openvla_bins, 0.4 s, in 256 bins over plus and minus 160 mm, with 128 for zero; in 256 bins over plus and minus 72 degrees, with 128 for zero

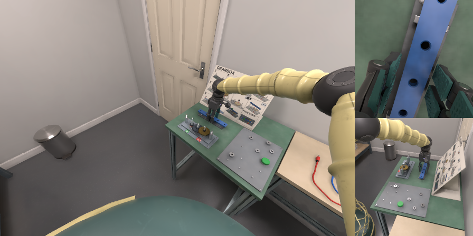R 237 -9 901, 0 72 69, -71 49 -51, 44. Camera 640, 0 -73 -69

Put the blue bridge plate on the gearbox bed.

128 128 128 128 129 129 9
